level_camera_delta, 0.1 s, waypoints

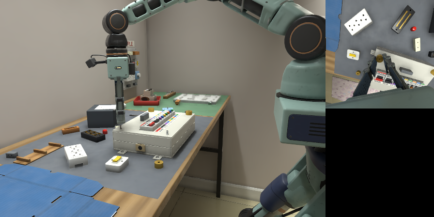R -137 201 745, 0 100 -1, -20 1 98, 23. Base. Camera 1093, 0 23 97, 100 2 0

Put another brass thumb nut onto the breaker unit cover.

R499512500500500500489 B500500500
